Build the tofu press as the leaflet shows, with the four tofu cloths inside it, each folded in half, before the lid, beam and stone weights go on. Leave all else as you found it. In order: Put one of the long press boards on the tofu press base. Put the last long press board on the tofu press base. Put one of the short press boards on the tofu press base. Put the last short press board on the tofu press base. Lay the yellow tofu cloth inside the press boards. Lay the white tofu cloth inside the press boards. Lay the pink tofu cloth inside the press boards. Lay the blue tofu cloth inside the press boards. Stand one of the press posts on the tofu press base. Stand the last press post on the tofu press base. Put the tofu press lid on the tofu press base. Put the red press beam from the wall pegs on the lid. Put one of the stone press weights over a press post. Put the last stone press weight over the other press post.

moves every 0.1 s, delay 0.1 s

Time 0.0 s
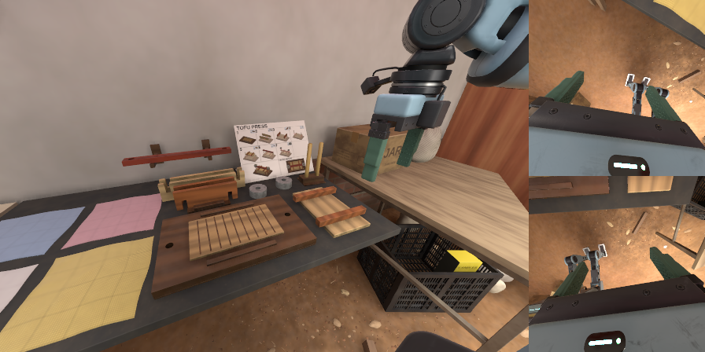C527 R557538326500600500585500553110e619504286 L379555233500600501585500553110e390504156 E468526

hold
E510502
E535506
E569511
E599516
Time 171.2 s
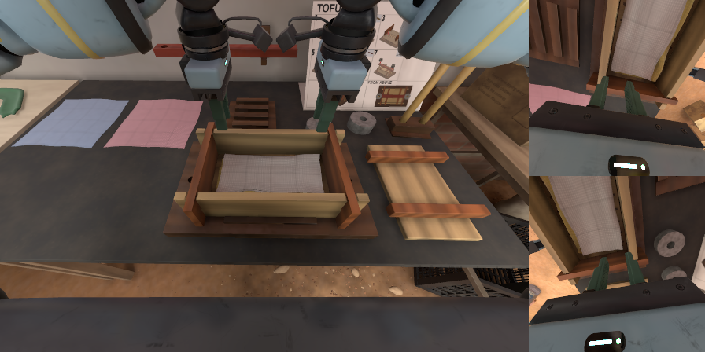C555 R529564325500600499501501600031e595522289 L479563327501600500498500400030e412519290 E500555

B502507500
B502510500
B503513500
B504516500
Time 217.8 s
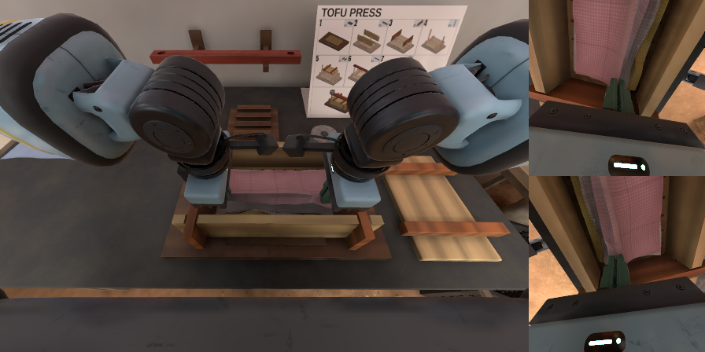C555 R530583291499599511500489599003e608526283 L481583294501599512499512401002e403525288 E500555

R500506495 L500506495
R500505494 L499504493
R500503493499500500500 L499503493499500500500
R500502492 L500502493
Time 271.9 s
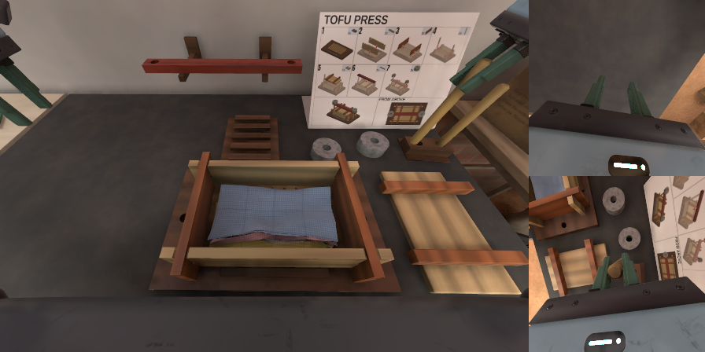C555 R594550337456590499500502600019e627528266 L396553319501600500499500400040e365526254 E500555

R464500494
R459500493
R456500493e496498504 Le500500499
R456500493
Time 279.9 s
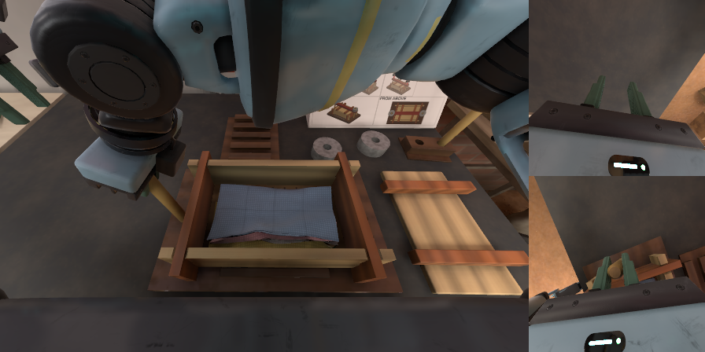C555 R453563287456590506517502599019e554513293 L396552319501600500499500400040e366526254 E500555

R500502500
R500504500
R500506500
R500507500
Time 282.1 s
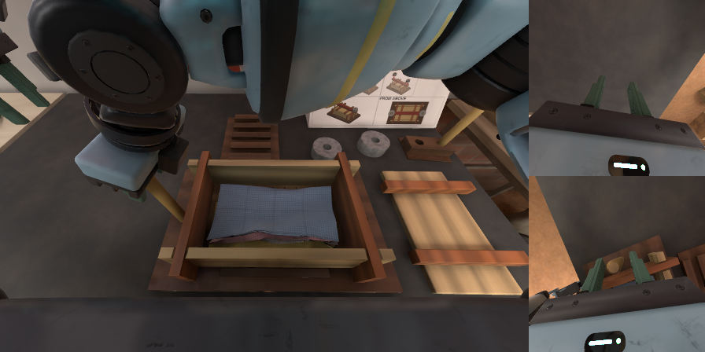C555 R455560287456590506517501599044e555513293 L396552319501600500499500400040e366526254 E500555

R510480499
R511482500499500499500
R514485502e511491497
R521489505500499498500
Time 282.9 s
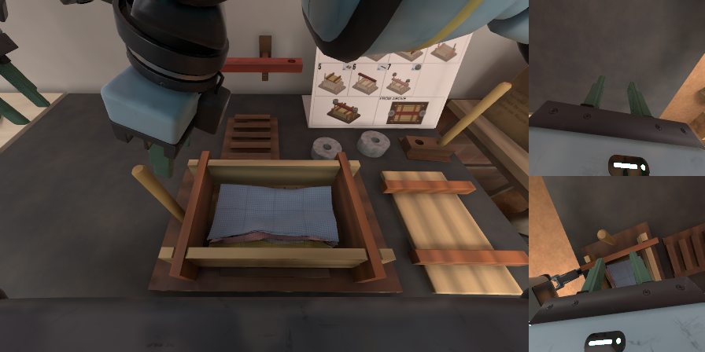C555 R471548290460591505515501599044e570509291 L396552319501600500499500400040e366526254 E500555

R551497515500497494500
R551497515500497494500
R550497515499497494500
R550497515499497494500e533504489
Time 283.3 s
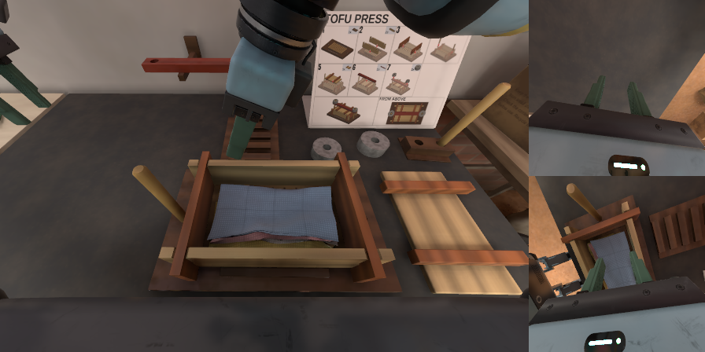C555 R493547296467594503511501599044e586511289 L396552319501600500499500400040e366526254 E500555

R551497515499498494500e532502487
R551496515499498494500e529503487
R550497516499497494500e527504487
R550498516500497494500
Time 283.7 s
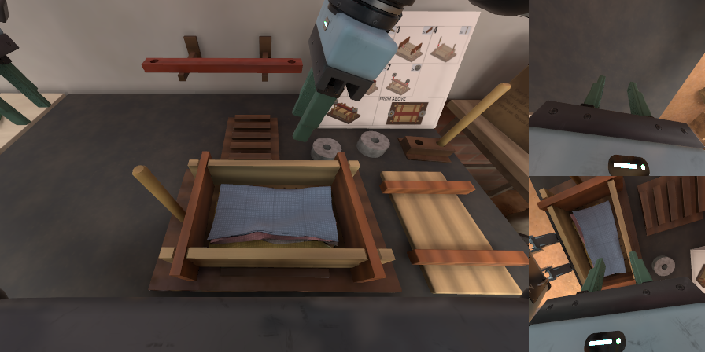C555 R515546303475597500507501600044e601513284 L396552319501600500499500400040e366526254 E500555

R550498516500498495500
R550499517500499496500
R550500518500499496500e521504485
R549501518500499496500
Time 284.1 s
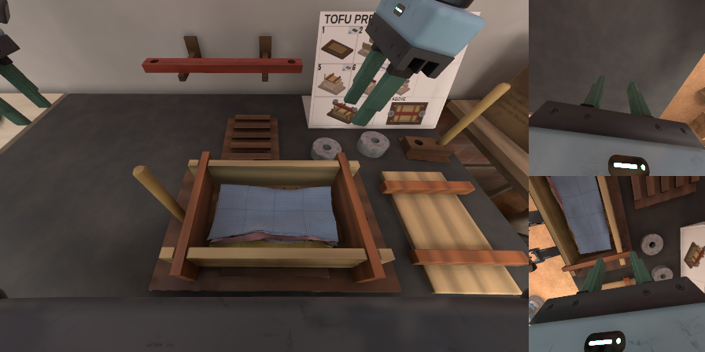C555 R537545310482598499504501600044e612516278 L396552319501600500499500400040e366526254 E500555

R549500517500499496500
R549501517
R549502518500500497500
R549502518500500497500e511504490
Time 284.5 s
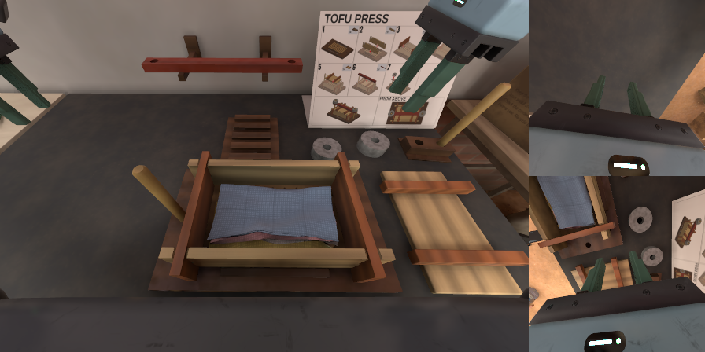C555 R559545318486599499502501600044e620519271 L396552319501600500499500400040e366526254 E500555

R549501518500500497500e509501491
R549501518500499496500e506501494
R549501518e505502495
R549502519500500497500e503502497
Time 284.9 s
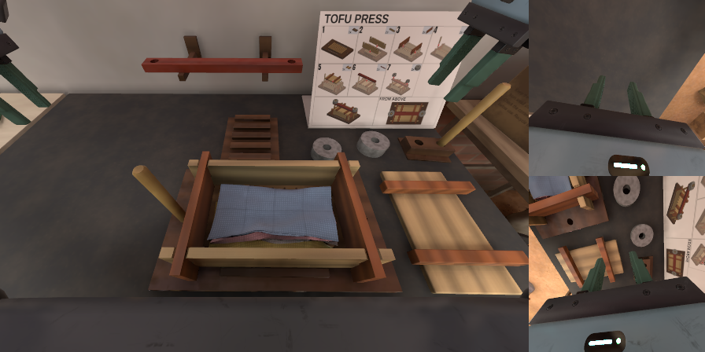C555 R580546326491600498501502600044e624520267 L396552319501600500499500400040e366526254 E500555

R549502518500500496500e501498498
R549501518
R549500518501499497500
R547502518501499496500
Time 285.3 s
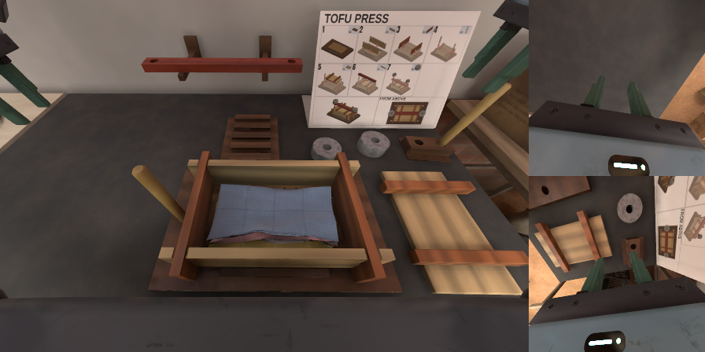C555 R602546334494600498501502600044e625520267 L396552319501600500499500400040e366526254 E500555

R543502517
R534503514500500497500
R526505510
R516508507
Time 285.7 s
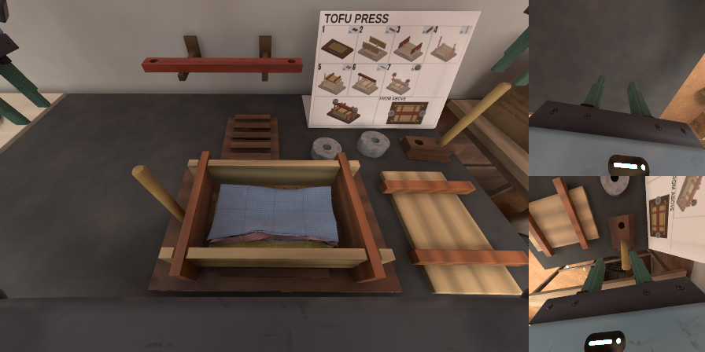C555 R620547341498600498500502600044e622520270 L396552319501600500499500400040e366526254 E500555

R510511505
R505514504
R503516502
R502517501
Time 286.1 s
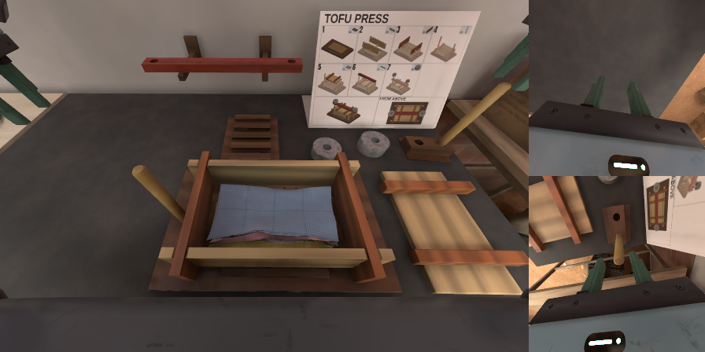C555 R626552343499600498500502600044e621521271 L396552319501600500499500400040e366526254 E500555

R502518501e505505495
R502518501
R501517501
R501515501
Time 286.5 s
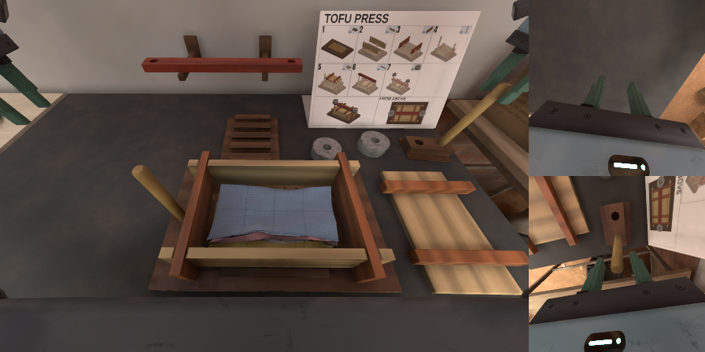C555 R627559344499600498500502600044e623524270 L396552319501600500499500400040e366526254 E500555

R502512500
R501506500
R500502500
hold
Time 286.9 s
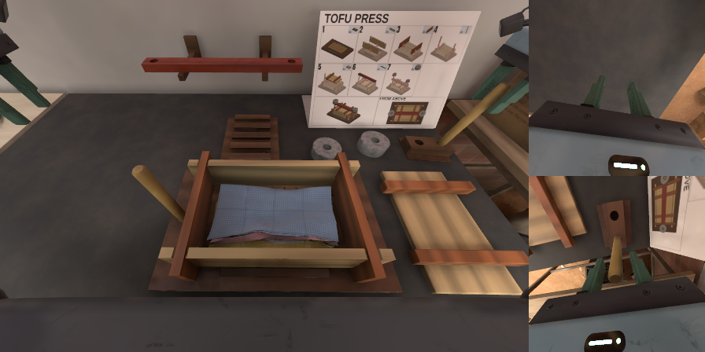C555 R627564344499600498500502600044e624526269 L396552319501600500499500400040e366526254 E500555

hold
R500500500500500499460
R500500500500500499460
R500500500500500500465
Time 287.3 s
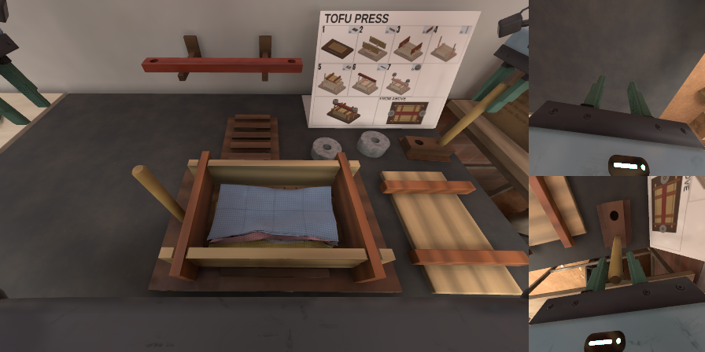C555 R627564344500600498500502600028e624526269 L396552319501600500499500400040e366526254 E500555

hold
hold
hold
R500495500
R500490500
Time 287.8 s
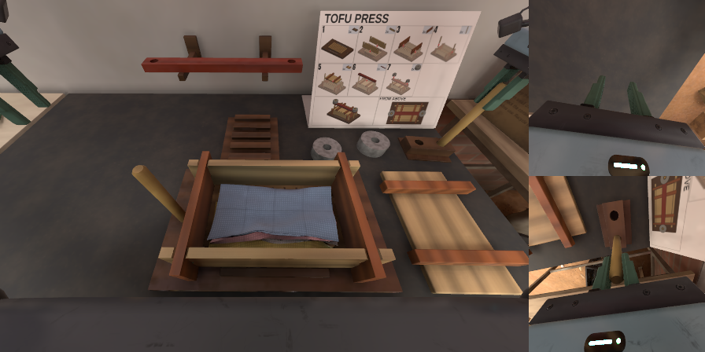C555 R627564344500600498500502600019e624526269 L396552319501600500499500400040e366526254 E500555

R500487501
R500487500
R500486500
R500486500
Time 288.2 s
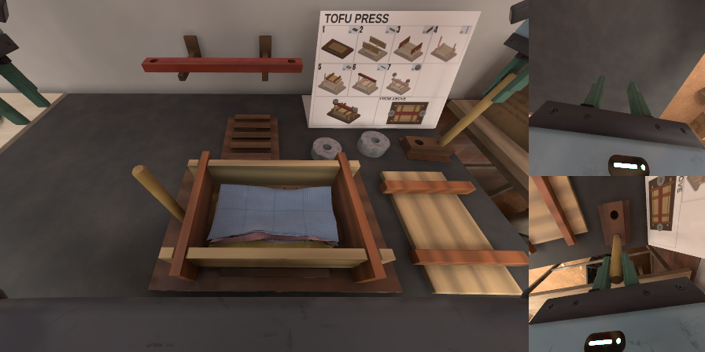C555 R627559344500600498500502600019e623524270 L396552319501600500499500400040e366526254 E500555

R499487500
R499487500
R498488498
R495491495
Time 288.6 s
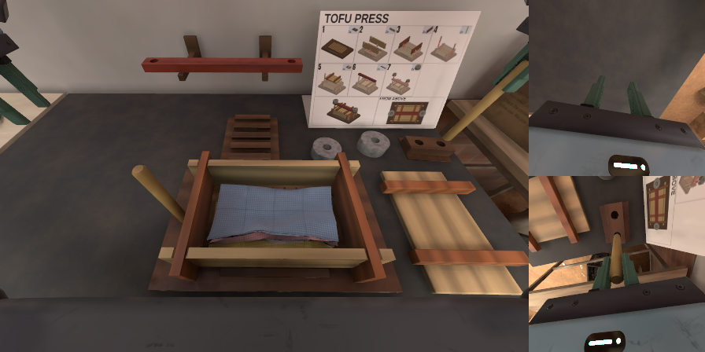C555 R627553344499600498500502600019e621522271 L396552319501600500499500400040e366526254 E500555

R488494491
R482495487
R480495484
R480496482e512501485
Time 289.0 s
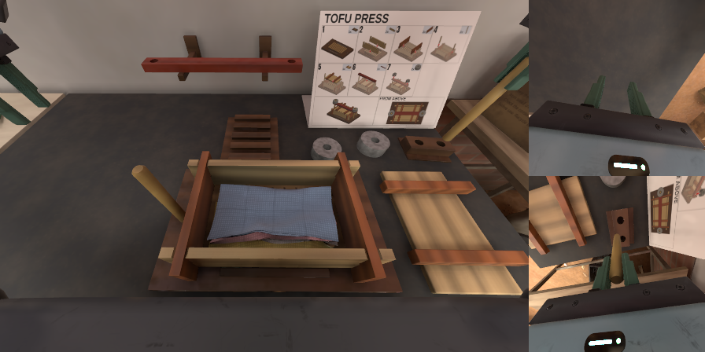C555 R621550339500600499500501600019e624522268 L396552319501600500499500400040e366526254 E500555

R478497482e510498487
R477498482
R473499480
R469499477
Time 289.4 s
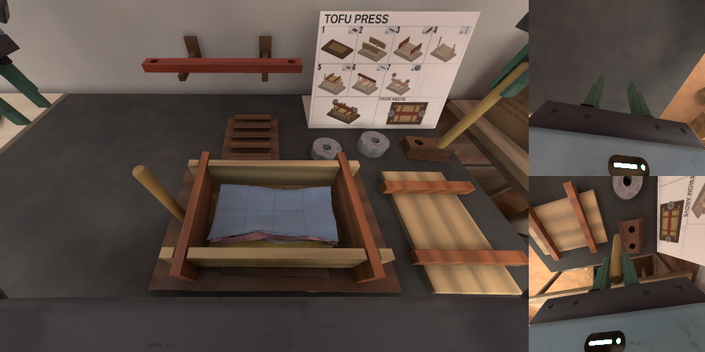C555 R611549331500600499500501600019e629522263 L396552319501600500499500400040e366526254 E500555

R466500474
R464500473
R464501473
R464500473
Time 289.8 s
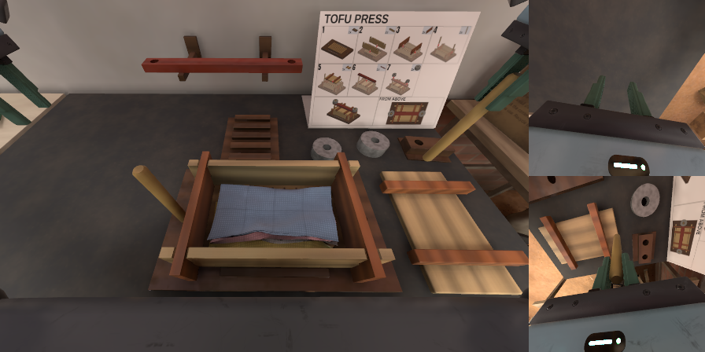C555 R596549320500600499500501600019e632523259 L396552319501600500499500400040e366526254 E500555

R464500473e501496497
R463500473e500494498
R463500472
R464500473
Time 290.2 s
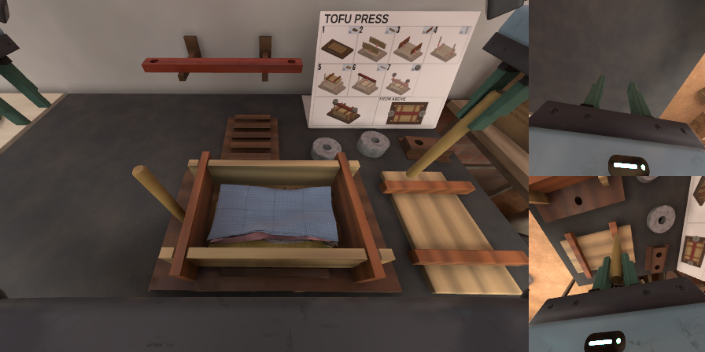C555 R581549308500600499500501600019e632522258 L396552319501600500499500400040e366526254 E500555

R465500474
R466500475
R470501478
R477502483
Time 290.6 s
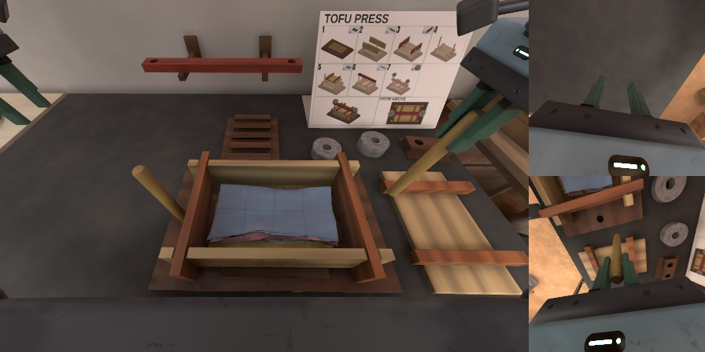C555 R566549296500600498500502600019e630520260 L396552319501600500499500400040e366526254 E500555

R484503488e496494503
R488503491
R490504492
R490505493
